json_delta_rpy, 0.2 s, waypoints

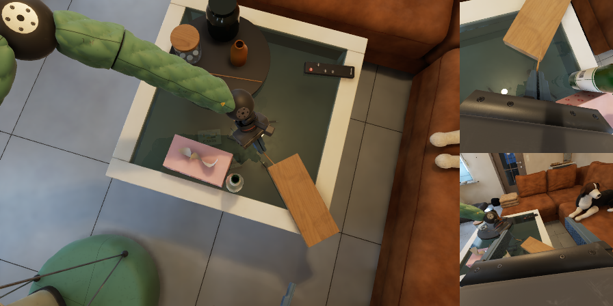R 785 -189 864, 78 59 -19, 61 -79 8, 110. L 899 179 549, 13 -57 -81, -98 -21 0, 2. Camera 717 63 1481, 9 16 -98, 88 -48 0

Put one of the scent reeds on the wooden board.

{"right": {"position": {"x": -0.1, "y": -0.1, "z": 0.0}, "rotation": {"roll": 0.0, "pitch": -0.1, "yaw": 0.0}}, "left": {"position": {"x": 9.7, "y": -54.8, "z": -0.6}, "rotation": {"roll": 0.1, "pitch": 0.1, "yaw": -3.5}, "grip": 0.00}}
